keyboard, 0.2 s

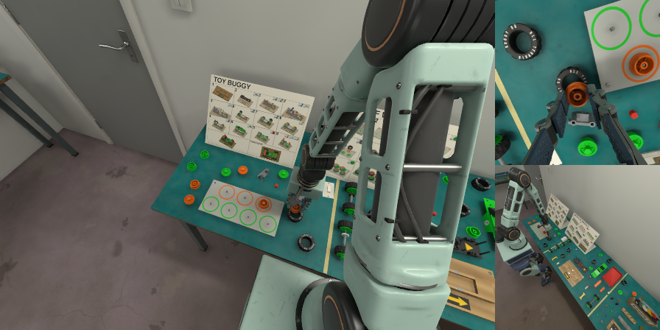R 175 702 314, 1 100 -1, -94 1 35, 32. Base. Camera 767, 0 82 57, 100 0 0

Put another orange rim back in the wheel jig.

> a43 w13 x8
